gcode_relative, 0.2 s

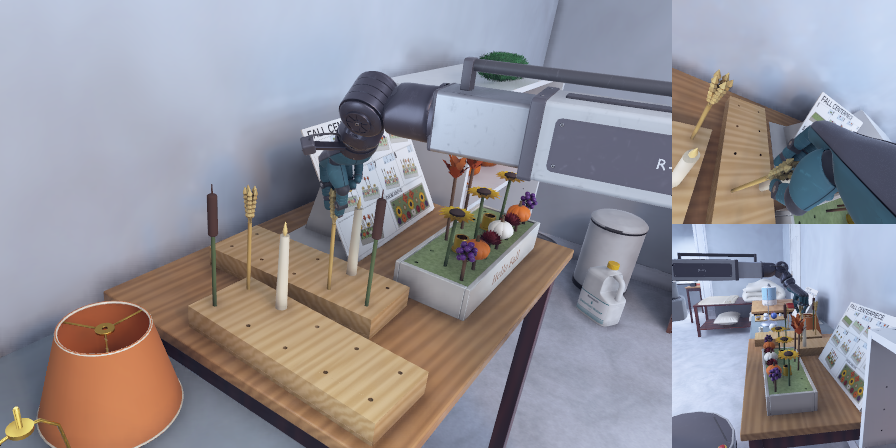R 645 -280 208, -10 -6 -99, 50 -87 1, 14, tips 15 33 122, 24 63 123, 6 60 123, -8 31 76, -18 32 68. Base. Camera 509 574 579, 14 -89 -42, -98 -19 9

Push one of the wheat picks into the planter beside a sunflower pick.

G91 G1 X0.0 Y0.0 Z0.0 A0.0 B0.0 C0.0 S0.0
M100 (middle) 0.1 -1.4 -0.2
M100 (ring) 0.1 0.3 -1.0
M100 (little) 0.4 0.2 -1.0
